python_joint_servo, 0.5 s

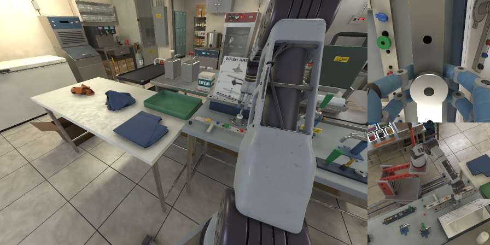R joints 51 38 79 0 62 9, 695 -503 1004, 1 -1 -100, 50 -87 1, 30, tips 18 -23 146, 18 23 145, -18 23 145, -18 -23 146. Torso joints 403. Base. Head -31 37. Camera 289 145 1388, 69 -41 -60, -52 -86 0
arm.servo_j([0.886, 0.668, 1.377, -0.001, 1.087, 0.161])
arm.gripper.move(0.030)
arm.move_thumb(0.018, -0.023, 0.146)
arm.move_index(0.018, 0.023, 0.145)
arm.move_middle(-0.018, 0.023, 0.145)
arm.move_ring(-0.018, -0.023, 0.146)
torso.move(0.403)
base.move(0.000, 0.000, 0.000)
head.move(-0.541, 0.643)

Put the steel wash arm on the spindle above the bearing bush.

arm.servo_j([0.885, 0.676, 1.398, -0.001, 1.055, 0.162])
arm.gripper.move(0.015)
arm.move_thumb(0.018, 0.001, 0.135)
arm.move_index(0.018, -0.011, 0.129)
arm.move_middle(-0.018, -0.010, 0.130)
arm.move_ring(-0.018, 0.010, 0.130)
